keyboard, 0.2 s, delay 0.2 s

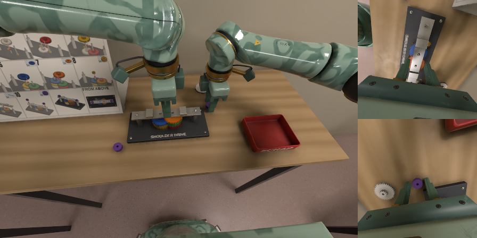R 108 385 334, 0 100 0, 9 0 -100, 37. L -34 309 257, 0 100 1, -10 -1 100, 37. Base. Camera 402, 0 82 57, 100 0 0

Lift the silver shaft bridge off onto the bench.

L> f3
